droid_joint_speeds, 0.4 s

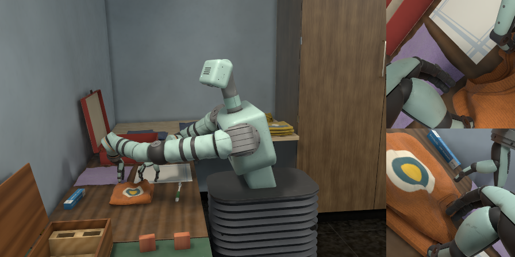R joints 58 46 -55 135 61 -126 123, 468 -106 46, 16 -1 -99, 99 0 16, 49, tips 12 9 104, 18 70 105, 3 71 105. L joints 95 6 -55 38 110 -85 -20, 597 -117 49, 0 17 -99, -1 99 17, 49, tips 13 -9 104, 18 -70 105, 3 -70 105. Torso joints 146. Base. Camera 331 1393 625, -5 -97 -23, -100 6 -3

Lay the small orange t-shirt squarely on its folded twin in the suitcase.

[-0.05, 0.00, -0.05, -0.01, -0.11, 0.06, -0.02, 0.39, 0.000, 0.000, 0.000, 0.000, 0.000, 0.000, 0.000, 0.000, 0.000, -0.02, -0.05, 0.00, -0.10, -0.03, 0.05, -0.08, 0.39, 0.000, 0.000, 0.000, 0.000, 0.000, 0.000, 0.000, 0.000, 0.000, 0.000, 0.000, 0.000, 0.000]
